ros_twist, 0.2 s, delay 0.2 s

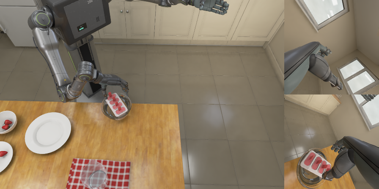R 612 -180 206, 24 -7 -97, 20 98 -2, 96, tips 18 -1 148, 25 112 149, 5 113 149, -15 114 145, -33 113 127. L 734 456 523, 73 -67 17, -67 -74 -7, 114, tips 18 13 147, 25 -124 148, 5 -124 149, -15 -125 145, -33 -123 122. Camera 1194 -516 1138, -41 39 -82, 69 73 0

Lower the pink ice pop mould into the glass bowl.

right_twist: {linear: {x: -0.002, y: 0.003, z: 0.016}, angular: {x: 0.02, y: -0.03, z: 0.00}}
right_gripper: {position: 0.096}
right_thumb: {thumb_x: 0.000, thumb_y: 0.000, thumb_z: 0.000}
right_index: {index_x: 0.000, index_y: 0.000, index_z: 0.000}
right_middle: {middle_x: 0.000, middle_y: 0.000, middle_z: 0.000}
right_ring: {ring_x: 0.000, ring_y: 0.000, ring_z: 0.000}
right_little: {little_x: 0.000, little_y: 0.000, little_z: 0.000}
left_twist: {linear: {x: 0.000, y: 0.000, z: 0.000}, angular: {x: 0.00, y: 0.00, z: 0.00}}
left_gripper: {position: 0.114}
left_thumb: {thumb_x: 0.000, thumb_y: 0.000, thumb_z: 0.000}
left_index: {index_x: 0.000, index_y: 0.000, index_z: 0.000}
left_middle: {middle_x: 0.000, middle_y: 0.000, middle_z: 0.000}
left_ring: {ring_x: 0.000, ring_y: 0.000, ring_z: 0.000}
left_little: {little_x: 0.000, little_y: 0.000, little_z: 0.000}
